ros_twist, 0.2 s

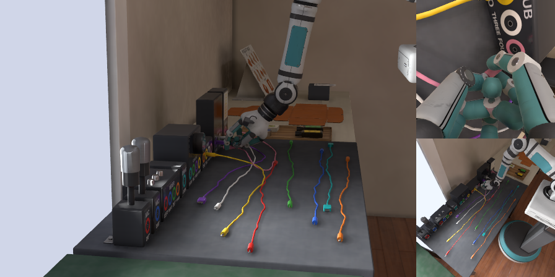R 670 -21 43, 67 0 -74, 23 -95 21, 16, tips 0 13 126, 17 -6 147, 10 14 147, 14 -10 104, 22 8 81. Base. Camera 359 1984 519, 19 -96 -21, -98 -19 0

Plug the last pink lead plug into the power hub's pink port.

twist: {linear: {x: 0.034, y: 0.001, z: -0.010}, angular: {x: 0.02, y: 0.02, z: 0.02}}
gripper: {position: 0.025}
thumb: {thumb_x: 0.000, thumb_y: 0.000, thumb_z: 0.000}
index: {index_x: 0.000, index_y: 0.000, index_z: 0.000}
middle: {middle_x: 0.000, middle_y: 0.000, middle_z: 0.000}
ring: {ring_x: 0.000, ring_y: 0.000, ring_z: 0.000}
little: {little_x: 0.000, little_y: 0.000, little_z: 0.000}
cmd_vel: {linear: {x: 0.000, y: 0.000}, angular: {z: 0.00}}
